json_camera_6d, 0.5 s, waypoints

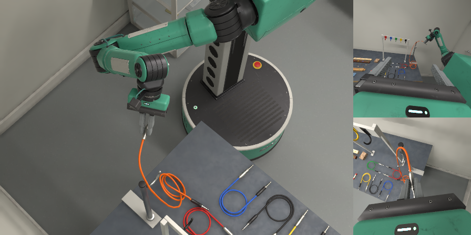R -90 35 1443, -11 81 57, -97 -21 11, 12. L 624 -287 1444, -79 60 -12, -61 -74 30, 110. Camera 1809, -1 -41 -91
{"right": {"position": [-0.090, 0.035, 1.443], "rotation": [-0.213, 0.543, -0.812, -0.971, -0.210, 0.114], "gripper": 0.012}, "left": {"position": [0.624, -0.287, 1.444], "rotation": [-0.097, -0.308, -0.946, -0.607, -0.735, 0.302], "gripper": 0.110}}

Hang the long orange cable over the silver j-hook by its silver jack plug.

{"right": {"position": [-0.120, 0.072, 1.586], "rotation": [-0.346, 0.523, -0.779, -0.919, -0.355, 0.170], "gripper": 0.000}, "left": {"position": [0.624, -0.286, 1.444], "rotation": [-0.096, -0.309, -0.946, -0.607, -0.735, 0.302], "gripper": 0.110}}
